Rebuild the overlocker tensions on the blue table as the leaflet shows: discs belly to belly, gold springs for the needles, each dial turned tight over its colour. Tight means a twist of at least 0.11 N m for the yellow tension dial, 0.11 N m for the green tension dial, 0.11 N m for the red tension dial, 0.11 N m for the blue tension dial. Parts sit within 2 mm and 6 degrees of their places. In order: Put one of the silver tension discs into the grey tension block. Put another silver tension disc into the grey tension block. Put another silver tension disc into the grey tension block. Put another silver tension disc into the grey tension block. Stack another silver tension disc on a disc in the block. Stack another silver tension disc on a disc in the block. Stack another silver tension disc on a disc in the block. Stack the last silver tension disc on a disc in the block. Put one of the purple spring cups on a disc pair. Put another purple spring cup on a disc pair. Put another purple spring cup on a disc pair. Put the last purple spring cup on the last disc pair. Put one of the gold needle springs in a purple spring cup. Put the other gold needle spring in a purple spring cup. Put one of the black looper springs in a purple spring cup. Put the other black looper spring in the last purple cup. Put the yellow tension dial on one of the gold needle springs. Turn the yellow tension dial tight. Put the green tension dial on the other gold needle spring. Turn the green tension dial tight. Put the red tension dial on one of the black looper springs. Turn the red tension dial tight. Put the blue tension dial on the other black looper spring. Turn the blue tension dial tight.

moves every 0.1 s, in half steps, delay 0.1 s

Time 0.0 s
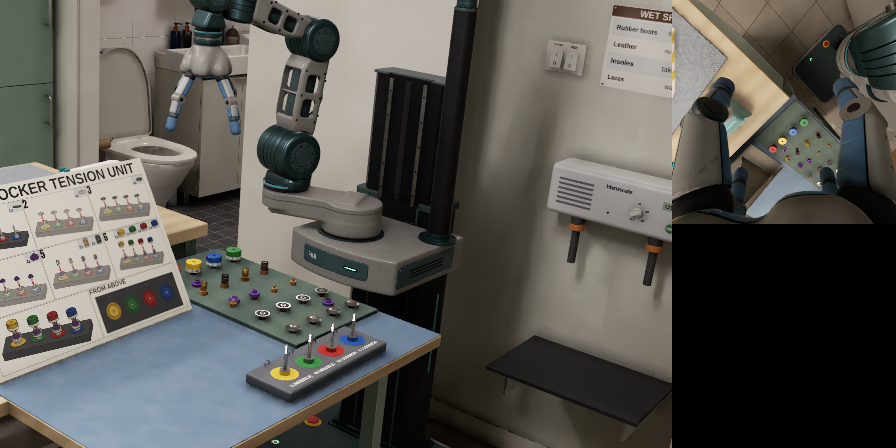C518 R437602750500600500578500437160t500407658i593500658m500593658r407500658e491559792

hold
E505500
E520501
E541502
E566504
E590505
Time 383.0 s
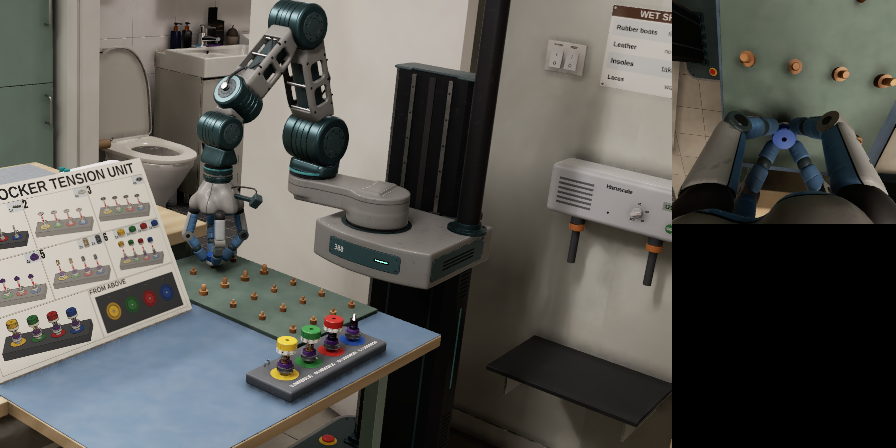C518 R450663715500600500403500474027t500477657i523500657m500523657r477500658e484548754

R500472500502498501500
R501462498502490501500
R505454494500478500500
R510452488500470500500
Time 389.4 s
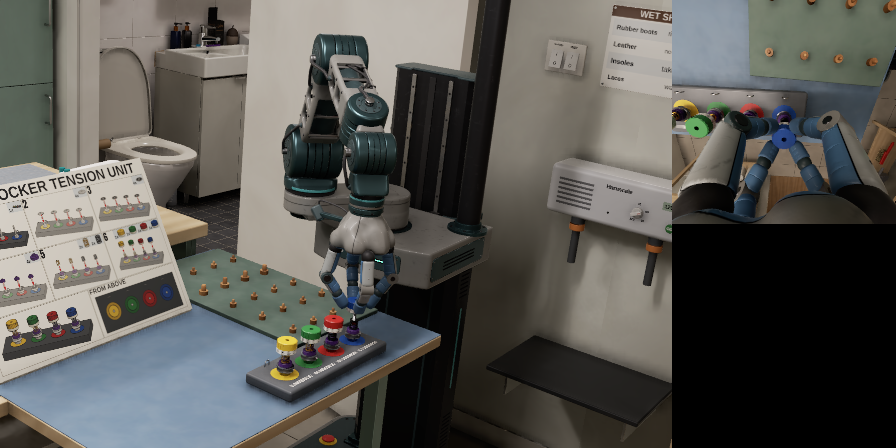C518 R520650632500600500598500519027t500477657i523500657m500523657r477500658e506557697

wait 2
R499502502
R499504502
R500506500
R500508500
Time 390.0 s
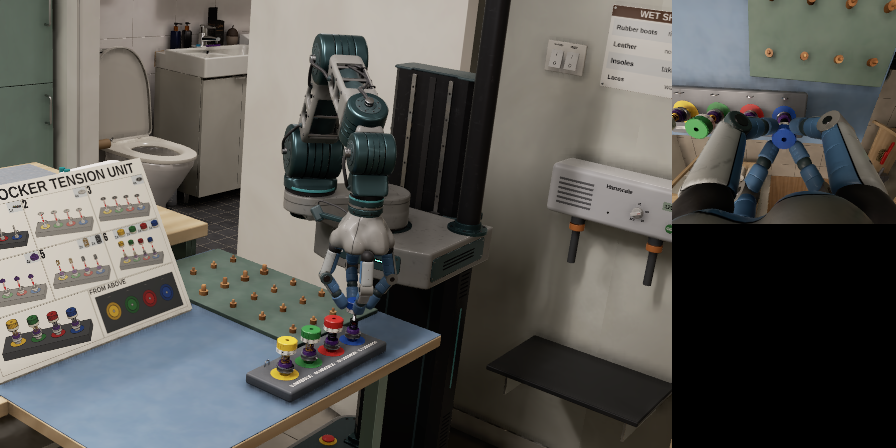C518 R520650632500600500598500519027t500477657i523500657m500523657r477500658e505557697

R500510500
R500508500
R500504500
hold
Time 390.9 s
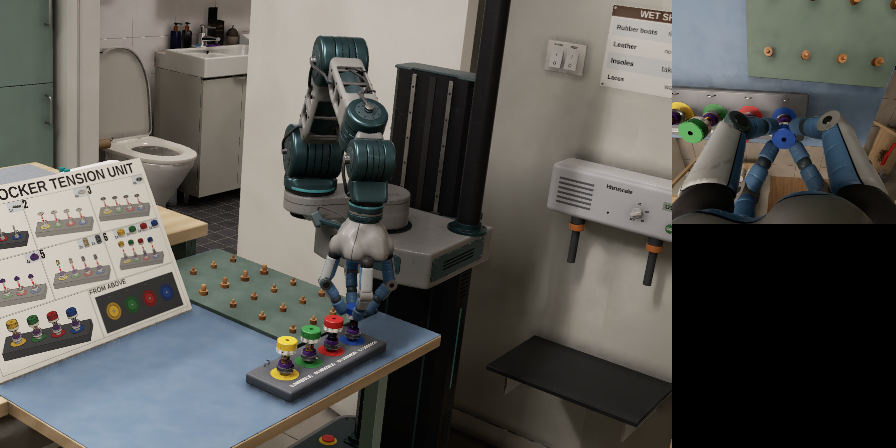C518 R520653632500600500598500519027t500477657i523500657m500523657r477500658e506558696

R500502500501524498500m500492496r509500496
R500502500501552498500t500505498i491500497m500491496r510500496
R500500500500580500500
R499500502500600500500
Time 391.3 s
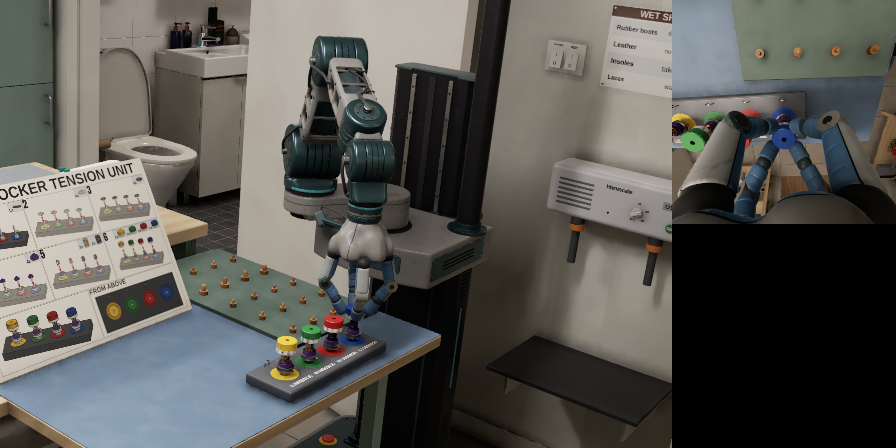C518 R520653632500600500600500495027t500477657i523500657m500523657r477500658e506557696

R499500502500610500500e499502502
R500500500500612500500
R500500500500610500500
R500500500500610500500
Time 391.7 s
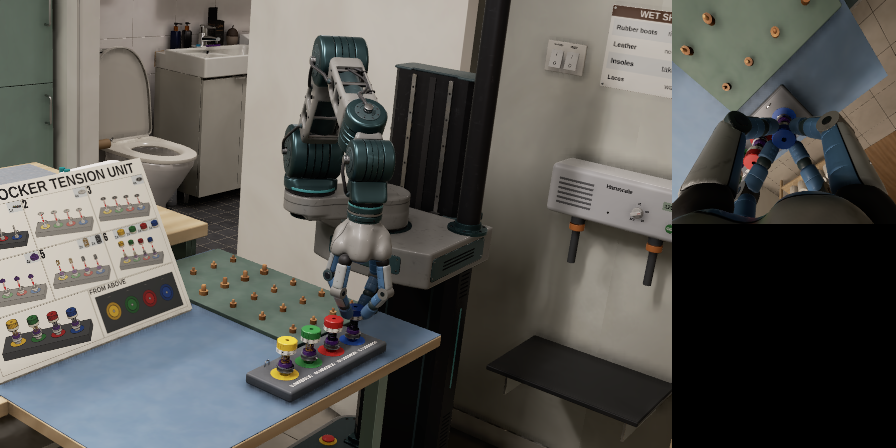C518 R520653632500600500567500426027t500477657i523500657m500523657r477500658e506557696

R500500500500612500500
R500500500500612500500
R500500500501610498500e496504502
R500500500500610500500
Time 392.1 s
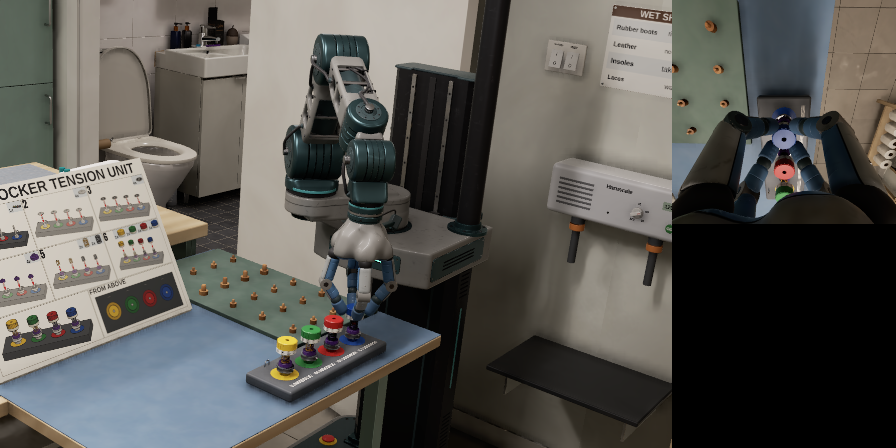C518 R520653632500600500493500400027t500477657i523500657m500523657r477500658e506557696

R499500502500610500500
R500500500500610500500
R500500500498610499500
R500500500500612500500
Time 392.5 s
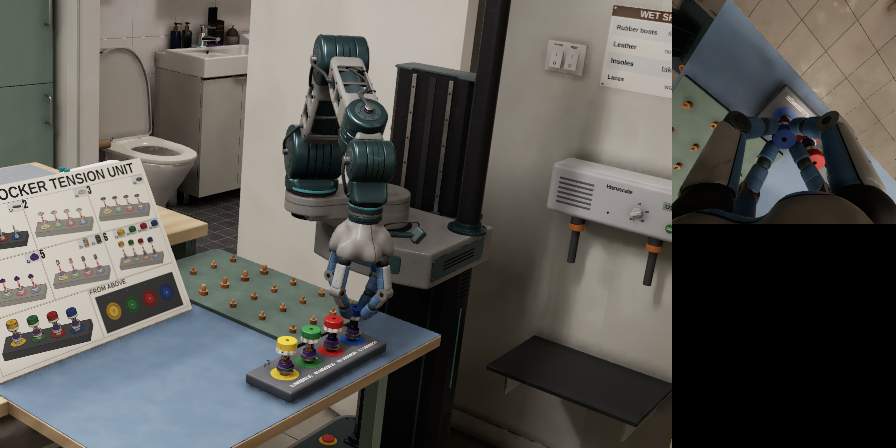C518 R520653632500600500424500435027t500477657i523500657m500523657r477500658e506557696

R500500500500612500500
R500500500500610500500
R500500500500610500500
R500500500500612500500e499504502
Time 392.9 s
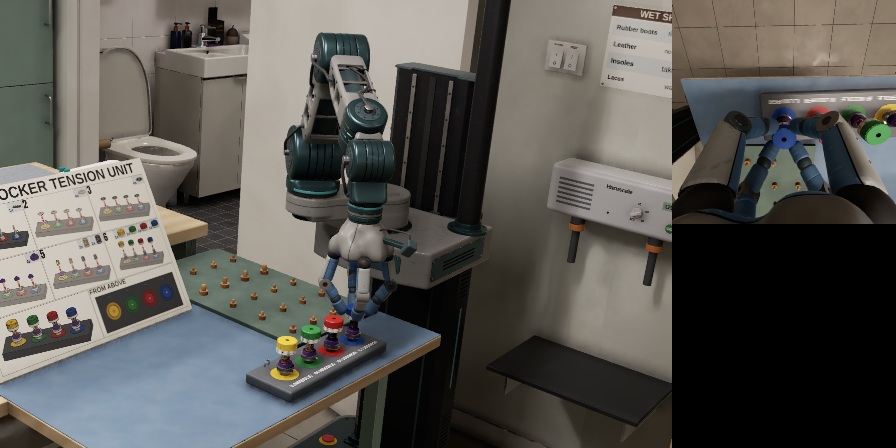C518 R520653632500600500400500509027t500477657i523500657m500523657r477500658e506556695

R500500500500612500500
R499500502500608500500
R500500500500590500500
R500500500500568500500
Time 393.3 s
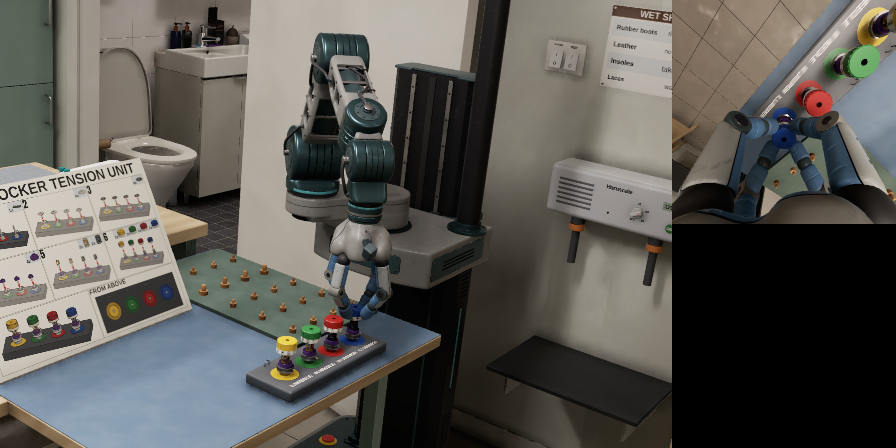C518 R520653632500600500436500577027t500477657i523500657m500523657r477500658e506556695

R499500502500538500500
R500500500500514500500
hold
hold
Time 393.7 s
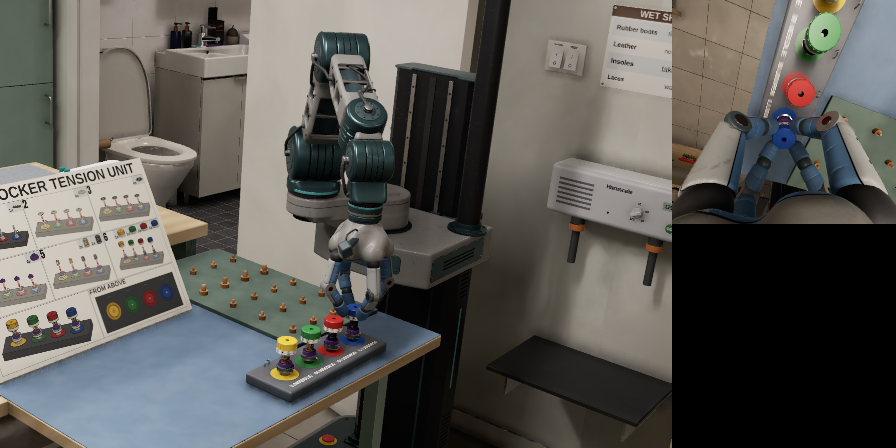C518 R520653632500600500456500590027t500477657i523500657m500523657r477500658e506556695

R500500500500500500500t500504499i493500497m500494498r507500497
Rt500501499i498500499m500498499r503500499
Rt500499500i501500500m500501500r499500500
Rt500497500i503500500m500503500r497500500
Rt500496500i504500500m500504500r496500500
hold
Rm500502500r496500500
Rt500499500r498500500
